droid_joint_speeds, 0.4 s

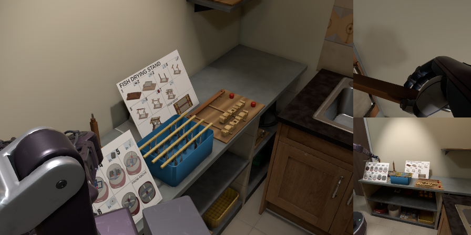R joints -45 61 36 76 14 -64 33, 147 -739 257, -59 -39 -71, 55 -84 0, 15, tips 12 24 104, 20 52 105, 5 51 105, -9 36 47, -18 35 43. Torso joints 875. Base. Camera 34 264 1079, -31 -74 -60, -93 38 1

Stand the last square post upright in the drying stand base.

[0.04, 0.00, -0.06, -0.03, -0.02, 0.02, 0.03, 1.00, 0.000, 0.000, 0.000, 0.000, 0.000, 0.000, 0.000, 0.000, 0.000, 0.000, 0.000, 0.000, 0.000, 0.000, 0.000, -0.001, 0.000, 0.000, 0.000]
